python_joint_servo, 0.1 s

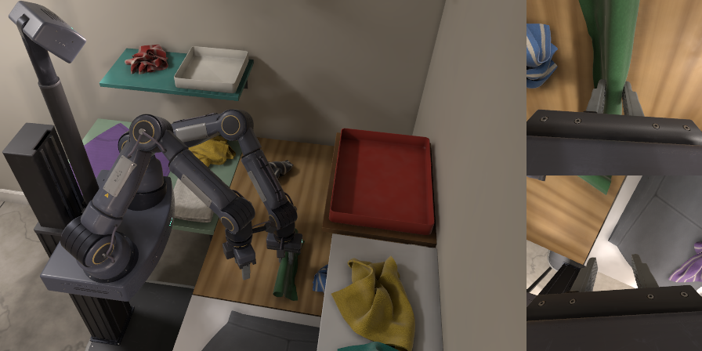R joints -60 65 -83 99 -132 -69 118, 468 -148 1011, 0 0 -100, 53 -85 0, 51. L joints -3 73 17 72 -52 49 -46, 568 47 801, 5 0 -100, -100 6 -5, 23. Torso joints 569. Base. Camera 681 -927 2154, -13 70 -70, 99 16 -2
right.servo_j([-1.050, 1.127, -1.445, 1.724, -2.302, -1.198, 2.060])
right.gripper.move(0.051)
left.servo_j([-0.053, 1.267, 0.295, 1.259, -0.902, 0.856, -0.810])
left.gripper.move(0.023)
torso.move(0.569)
base.move(0.000, 0.000, 0.000)

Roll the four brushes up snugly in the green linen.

left.servo_j([-0.056, 1.252, 0.300, 1.266, -0.895, 0.867, -0.812])
left.gripper.move(0.020)
